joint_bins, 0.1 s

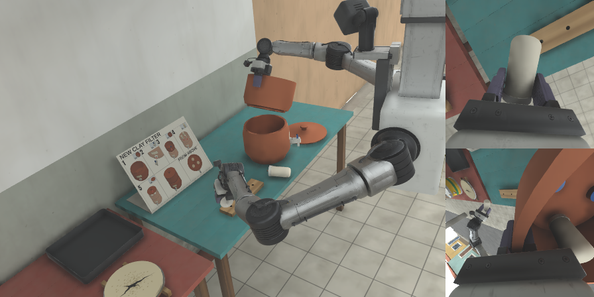R joints 102 38 -97 49 126 -86 20, 682 -326 404, 8 52 -85, -14 -84 -52, 11. L joints 70 43 -82 93 62 -60 7, 620 202 161, 42 -21 -88, -70 -69 -17, 50. Torso joints 333. Base. Camera -40 1189 1086, 46 -72 -51, -88 -46 -14

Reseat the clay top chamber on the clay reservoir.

125 130 129 130 128 130 126 0 128 128 128 128 128 128 128 113 128 128 128 128
